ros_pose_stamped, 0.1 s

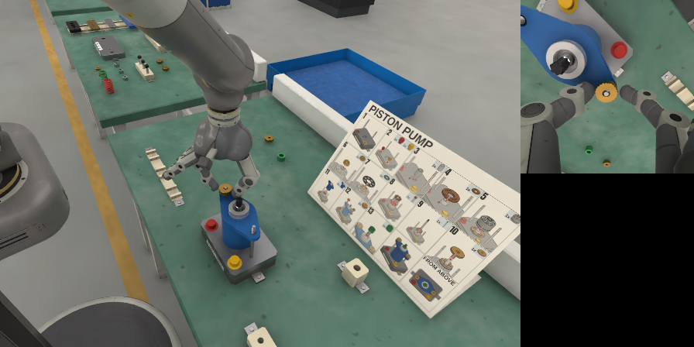R 449 -136 152, 0 0 -100, -50 86 0, 32, tips 0 -29 176, 30 125 157, 0 27 178, -30 125 157. Base. Camera 150 -566 665, 51 54 -67, 77 -64 6
pose: {position: {x: 0.4490, y: -0.1356, z: 0.1519}, orientation: {x: -0.262, y: 0.965, z: -0.001, w: 0.000}}
gripper: {position: 0.0324}
thumb: {thumb_x: 0.0000, thumb_y: -0.0291, thumb_z: 0.1761}
index: {index_x: 0.0303, index_y: 0.1248, index_z: 0.1567}
middle: {middle_x: 0.0000, middle_y: 0.0266, middle_z: 0.1783}
ring: {ring_x: -0.0303, ring_y: 0.1245, ring_z: 0.1572}
base: {forward: 0.0000, left: 0.0000, turn_left: 0.000}

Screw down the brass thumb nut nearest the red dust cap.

pose: {position: {x: 0.4489, y: -0.1360, z: 0.1520}, orientation: {x: -0.258, y: 0.966, z: -0.002, w: 0.000}}
gripper: {position: 0.0303}
thumb: {thumb_x: 0.0000, thumb_y: -0.0266, thumb_z: 0.1761}
index: {index_x: 0.0303, index_y: 0.1252, index_z: 0.1573}
middle: {middle_x: 0.0000, middle_y: 0.0242, middle_z: 0.1783}
ring: {ring_x: -0.0303, ring_y: 0.1240, ring_z: 0.1576}
